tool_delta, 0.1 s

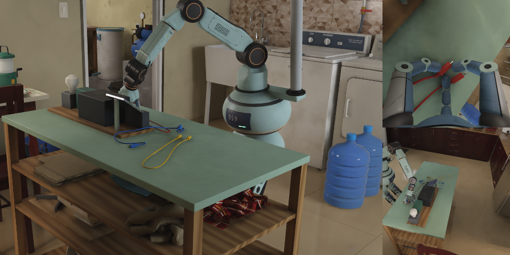R -301 557 2146, -28 85 44, 51 -26 82, 23, tips 0 -20 133, 17 10 133, -16 10 132. Base. Camera 565, 1 28 96, 100 -3 0

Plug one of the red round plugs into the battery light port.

R500500502500501500491t500505500i496497500m503498501 B500500500
